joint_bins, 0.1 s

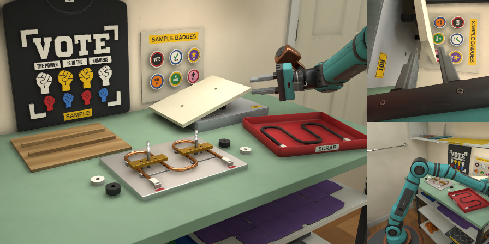R joints 36 22 95 84 76 -36, 846 -307 108, 71 67 -19, 0 28 96, 32. Camera -69 590 432, 78 -53 -34, -56 -83 2

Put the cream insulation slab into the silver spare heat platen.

128 128 128 128 128 128 73
